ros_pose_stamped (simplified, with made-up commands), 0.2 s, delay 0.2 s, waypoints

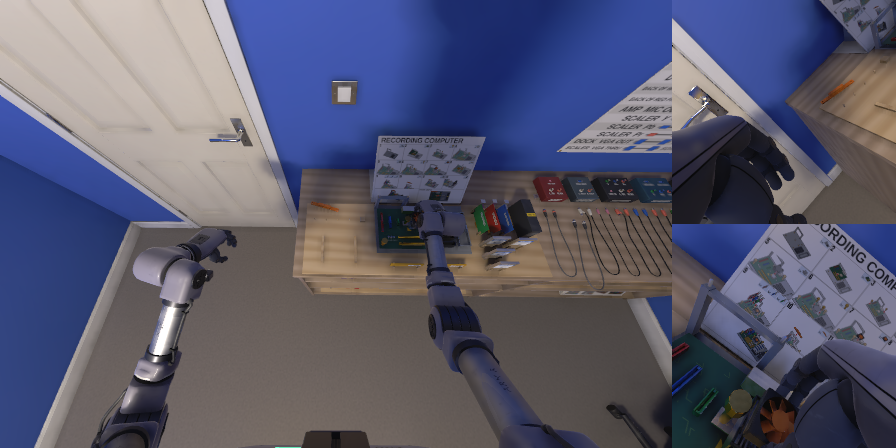R 624 -341 96, 5 0 -100, 100 0 5, 43, tips 15 18 124, 23 76 125, 5 76 125, -12 43 56, -28 40 51. L 432 342 246, 0 0 -100, -97 26 0, 32, tips 15 -23 124, 23 -71 125, 5 -70 125, -11 -40 66, -27 -38 59. Base. Head 0 66. Camera 220 0 926, 41 0 -91, 0 -100 0
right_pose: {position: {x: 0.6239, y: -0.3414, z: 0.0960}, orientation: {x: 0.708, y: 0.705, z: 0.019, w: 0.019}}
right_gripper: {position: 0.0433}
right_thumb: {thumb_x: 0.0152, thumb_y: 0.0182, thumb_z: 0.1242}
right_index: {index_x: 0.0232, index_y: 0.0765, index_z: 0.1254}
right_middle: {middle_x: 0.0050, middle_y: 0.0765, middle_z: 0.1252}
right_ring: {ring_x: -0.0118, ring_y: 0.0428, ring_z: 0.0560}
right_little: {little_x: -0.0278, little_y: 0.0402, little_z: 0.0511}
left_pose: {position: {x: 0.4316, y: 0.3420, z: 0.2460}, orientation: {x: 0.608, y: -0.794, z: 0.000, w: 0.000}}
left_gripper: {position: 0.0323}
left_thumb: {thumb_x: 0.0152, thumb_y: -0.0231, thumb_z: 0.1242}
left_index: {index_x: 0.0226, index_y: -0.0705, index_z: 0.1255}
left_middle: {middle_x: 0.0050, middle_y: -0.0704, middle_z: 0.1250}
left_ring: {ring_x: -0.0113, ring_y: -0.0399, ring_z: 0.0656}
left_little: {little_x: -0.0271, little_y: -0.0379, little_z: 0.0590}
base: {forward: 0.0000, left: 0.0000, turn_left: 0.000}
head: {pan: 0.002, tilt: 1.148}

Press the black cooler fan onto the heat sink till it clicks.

right_pose: {position: {x: 0.6236, y: -0.3421, z: 0.0848}, orientation: {x: 0.706, y: 0.707, z: 0.020, w: 0.019}}
right_gripper: {position: 0.0292}
right_thumb: {thumb_x: 0.0208, thumb_y: 0.0620, thumb_z: 0.1063}
right_index: {index_x: 0.0211, index_y: 0.0524, index_z: 0.1194}
right_middle: {middle_x: 0.0050, middle_y: 0.0535, middle_z: 0.1170}
right_ring: {ring_x: -0.0117, ring_y: 0.0429, ring_z: 0.0560}
right_little: {little_x: -0.0273, little_y: 0.0394, little_z: 0.0511}
left_pose: {position: {x: 0.4313, y: 0.3418, z: 0.2467}, orientation: {x: 0.605, y: -0.797, z: 0.000, w: 0.000}}
left_gripper: {position: 0.0330}
left_thumb: {thumb_x: 0.0158, thumb_y: -0.0233, thumb_z: 0.1242}
left_index: {index_x: 0.0225, index_y: -0.0705, index_z: 0.1255}
left_middle: {middle_x: 0.0050, middle_y: -0.0710, middle_z: 0.1250}
left_ring: {ring_x: -0.0115, ring_y: -0.0400, ring_z: 0.0653}
left_little: {little_x: -0.0275, little_y: -0.0384, little_z: 0.0579}
base: {forward: -0.0001, left: 0.0006, turn_left: 0.000}
head: {pan: 0.006, tilt: 1.147}
